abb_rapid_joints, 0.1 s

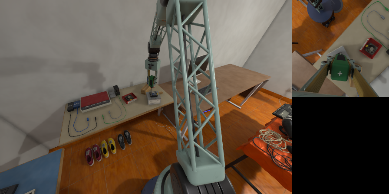R joints 20 36 95 0 49 -145, 786 -272 267, 0 0 -100, 82 57 0, 41. Torso joints 156. Camera 56 171 796, 68 -35 -64, -46 -89 0
MoveAbsJ [19.8,36.2,95.0,0.0,48.8,-144.6], vmax, fine, tool0;
g_MoveTo 41.1;
Set_torso [155.8];

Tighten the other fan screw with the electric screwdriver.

MoveAbsJ [19.8,36.5,95.2,0.0,48.4,-144.5], vmax, fine, tool0;
g_MoveTo 31.6;
